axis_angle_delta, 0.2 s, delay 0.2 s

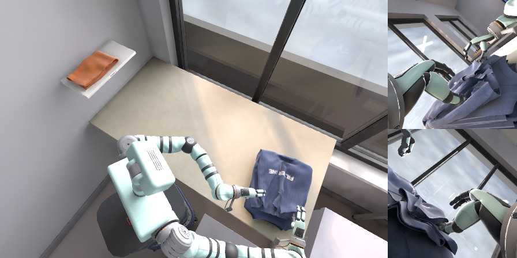R 632 -449 113, 68 51 -53, 43 32 85, 49, tips 13 8 104, 18 70 105, 3 71 105. L 526 -288 121, 57 -34 -75, -64 39 -66, 50, tips 12 -8 104, 18 -71 105, 3 -71 105. Base. Camera 205 -256 1151, 22 40 -89, 84 -55 -3

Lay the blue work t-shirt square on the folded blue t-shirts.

right position: 0.8 0.6 -0.2; rotation: -0.22 -0.26 -0.94 0.2; gripper: 5.0; thumb: 0.0 0.0 0.0; index: 0.0 0.0 0.0; middle: 0.0 -0.1 0.0
left position: 1.3 -1.0 -0.5; rotation: 0.46 0.81 -0.35 2.9; gripper: 5.0; thumb: 0.0 0.0 0.0; index: 0.0 0.0 0.0; middle: 0.0 -0.1 0.0
